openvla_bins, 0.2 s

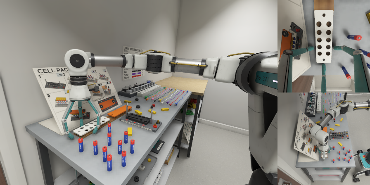R -238 163 529, -5 96 26, 49 25 -84, 82, tips 0 -48 200, 41 24 199, -41 24 199. Base. Camera 325, 5 -96 -27

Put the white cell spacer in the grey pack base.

128 131 129 128 128 128 120 128 128 128 128 128 128 128 128 128 128 128 128
